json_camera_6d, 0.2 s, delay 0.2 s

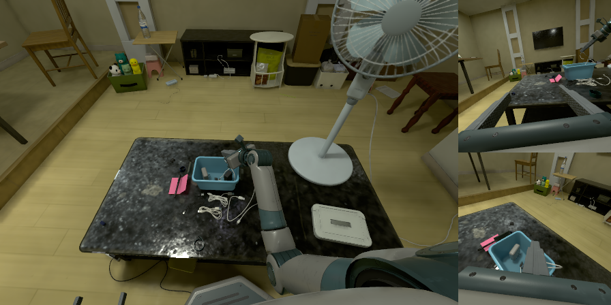R -21 2 895, -50 -9 86, 79 -46 41, 0. L -409 468 610, -8 -70 71, 100 -7 4, 128. Base. Head -14 49. Camera 908, 0 -66 -75
{"right": {"position": [-0.021, 0.002, 0.895], "rotation": [-0.358, -0.885, -0.296, 0.790, -0.457, 0.410], "gripper": 0.000}, "left": {"position": [-0.409, 0.468, 0.610], "rotation": [-0.017, -0.711, -0.703, 0.997, -0.066, 0.043], "gripper": 0.128}, "base": [0.000, 0.000, 0.000], "head": [-0.242, 0.850]}

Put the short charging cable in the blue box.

{"right": {"position": [-0.065, 0.045, 0.956], "rotation": [-0.381, -0.886, -0.263, 0.793, -0.460, 0.400], "gripper": 0.000}, "left": {"position": [-0.409, 0.468, 0.610], "rotation": [-0.016, -0.710, -0.704, 0.997, -0.066, 0.043], "gripper": 0.128}, "base": [0.000, 0.000, 0.000], "head": [-0.242, 0.850]}
